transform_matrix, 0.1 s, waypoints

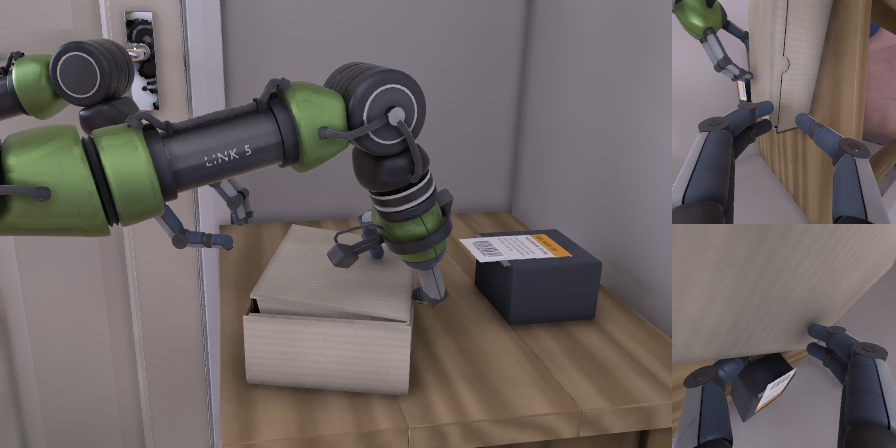R 645 -40 78, 20 68 -70, -37 72 59, 51, tips 0 -35 145, 12 34 146, -12 33 147. L 465 71 106, 78 -34 -52, -48 19 -85, 24, tips 0 21 145, 12 -20 147, -12 -20 147. Base. Camera 404 -716 377, 22 92 -33, 97 -24 0
right matrix: -0.908 -0.369 0.199 0.645 -0.142 0.716 0.683 -0.040 -0.394 0.592 -0.703 0.078; gripper: 0.051; thumb: 0.000 -0.035 0.145; index: 0.012 0.034 0.146; middle: -0.012 0.033 0.147
left matrix: -0.388 -0.485 0.784 0.465 -0.922 0.193 -0.337 0.071 0.012 -0.853 -0.522 0.106; gripper: 0.024; thumb: 0.000 0.021 0.145; index: 0.012 -0.020 0.147; middle: -0.012 -0.020 0.147
base: 0.000 0.000 0.000

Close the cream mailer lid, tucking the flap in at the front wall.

right matrix: -0.895 -0.415 0.161 0.633 -0.201 0.699 0.687 -0.015 -0.398 0.583 -0.709 0.083; gripper: 0.048; thumb: 0.000 -0.033 0.145; index: 0.012 0.029 0.146; middle: -0.012 0.032 0.147
left matrix: -0.347 -0.506 0.790 0.493 -0.938 0.181 -0.296 0.116 0.006 -0.843 -0.538 0.114; gripper: 0.015; thumb: 0.000 0.017 0.145; index: 0.012 -0.015 0.147; middle: -0.012 -0.017 0.146
